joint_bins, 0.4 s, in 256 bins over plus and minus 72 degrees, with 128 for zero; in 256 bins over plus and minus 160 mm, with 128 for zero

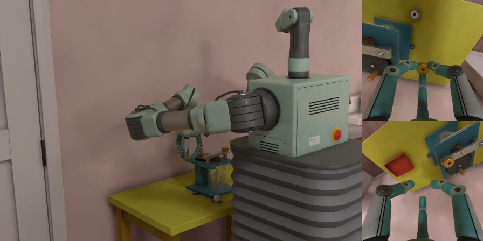R joints 73 46 -57 131 -162 142 167, 452 -215 247, 34 -1 -94, 80 53 28, 39, tips 0 -28 146, 23 14 146, -23 14 146. L joints 78 22 -76 104 -147 122 168, 490 53 174, 11 -4 -99, -66 75 -10, 22, tips 0 20 147, 17 -10 147, -16 -9 146. Torso joints 398. Base. Camera -829 1146 661, 76 -62 -20, -63 -77 -3

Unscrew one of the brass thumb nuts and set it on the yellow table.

130 113 125 124 128 129 131 71 128 128 128 128 128 128 128 128 128 114 132 124 116 127 116 120 12 128 128 128 128 128 128 128 128 128 128 128 128 128
